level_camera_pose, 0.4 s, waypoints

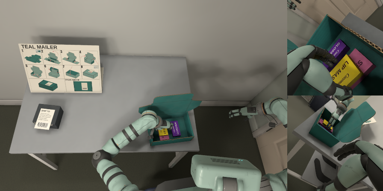R 575 1033 445, -8 100 1, -98 -8 18, 70, tips 12 -2 104, 17 81 105, 3 81 105. L 194 1157 418, 0 100 9, -99 1 -16, 57, tips 13 -4 104, 18 -74 105, 3 -74 105. Base. Camera 1974, 6 88 48, 100 -7 0
R644758361492600501402492518070t500500500i500500500m500500500 L548789355500600509401501484057t500500500i500500500m500500500 B500500500

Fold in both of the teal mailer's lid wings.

R632756367492600505400493494063t500506500i500495500m500498500 L548777355500600509401501484062t500502500i500497500m500497500
